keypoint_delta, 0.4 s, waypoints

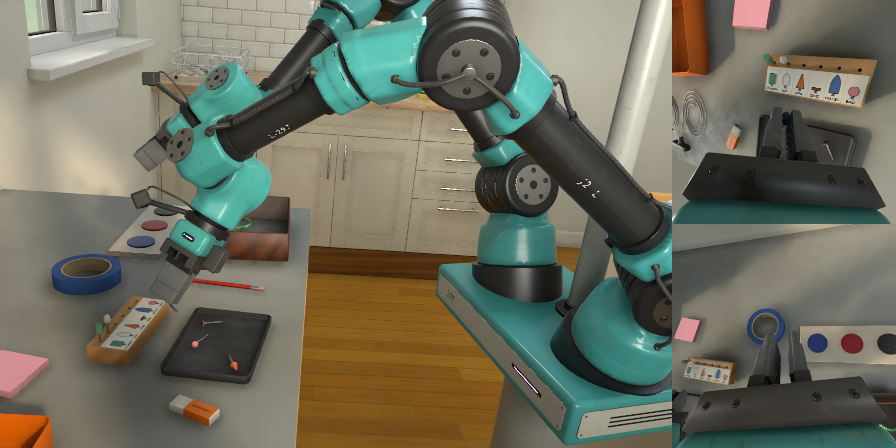R -312 302 1028, -76 64 -10, -13 0 99, 13. L -211 422 767, -46 82 -34, 12 44 89, 9. Camera 509, 3 37 93, 100 -7 0

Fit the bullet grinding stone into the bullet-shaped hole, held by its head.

R500500500500500500500500500 L512525508415435534423447539
